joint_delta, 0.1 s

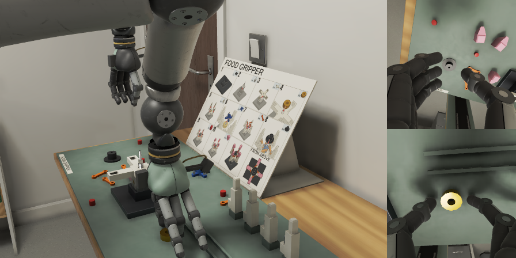R joints 102 34 -126 119 -59 -5 -101, 426 -174 32, 0 0 -100, 2 -100 0, 45, tips 0 -32 145, 23 102 129, 0 31 147, -23 102 129. L joints 118 50 -121 110 -77 13 -107, 501 295 179, 0 1 -100, 27 -96 -1, 28, tips 0 24 145, 23 -22 146, 0 -22 146, -23 -21 146. Torso joints 780. Base. Camera 172 -856 479, 40 86 -32, 90 -43 -4

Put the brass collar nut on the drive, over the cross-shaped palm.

R491505509499494494496501t500500500i500500500m500500500r500500499 L501501500501499501500501t500500500i500500500m500500500r500500500 T499 B500500500
